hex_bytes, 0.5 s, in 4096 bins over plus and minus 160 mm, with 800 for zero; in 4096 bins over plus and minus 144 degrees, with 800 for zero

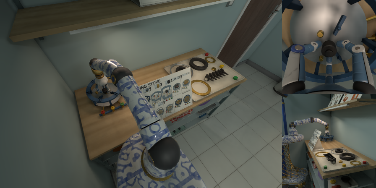R -286 737 614, 0 100 -1, -13 -1 -99, 46, tips 0 -31 146, 27 16 147, -27 16 146. Base. Camera 1599, 0 79 61, 100 0 0

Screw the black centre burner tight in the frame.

8088027FF8008025EBAD4800800800800800800800800800800800800
